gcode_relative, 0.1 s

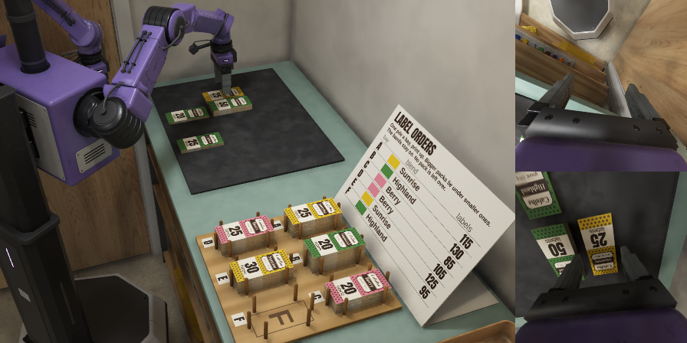R 626 -109 914, 0 0 -100, 57 82 0, 69. L 310 130 935, 0 0 -100, 26 97 0, 94. Base. Camera -640 -1158 1831, 64 46 -62, 58 -81 0

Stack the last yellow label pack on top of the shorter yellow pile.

T1 G91 G1 X0.1 Y0.0 Z-6.7
